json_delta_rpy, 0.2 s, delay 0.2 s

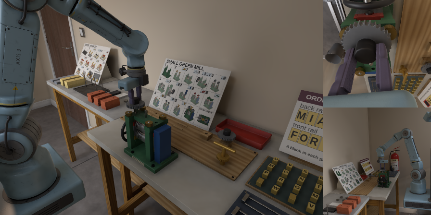R 450 -89 1071, 1 1 -100, 98 18 1, 29. Base. Camera 0 -670 1369, 64 64 -42, 71 -71 -1

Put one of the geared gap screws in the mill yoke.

{"arm": {"position": {"x": -2.7, "y": -5.3, "z": -0.1}, "rotation": {"roll": 0.0, "pitch": 0.3, "yaw": -23.4}, "grip": 0.00}}
